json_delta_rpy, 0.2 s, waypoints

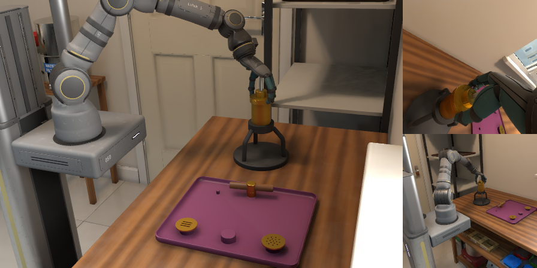R 548 196 193, 0 0 -100, 86 -51 0, 57, tips 10 5 105, 19 74 106, 4 75 106. Base. Camera 856 -967 636, -36 84 -42, 93 37 -5

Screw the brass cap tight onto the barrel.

{"arm": {"position": {"x": 0.0, "y": -1.1, "z": 1.3}, "rotation": {"roll": -0.1, "pitch": 0.1, "yaw": -0.9}, "grip": 0.53, "thumb": {"thumb_x": 6.1, "thumb_y": 19.1, "thumb_z": -1.0}, "index": {"index_x": -1.2, "index_y": -10.8, "index_z": -0.2}, "middle": {"middle_x": -0.2, "middle_y": -6.5, "middle_z": -0.9}}, "base": {"forward": 0.2, "left": -0.2, "turn_left": 0.0}}
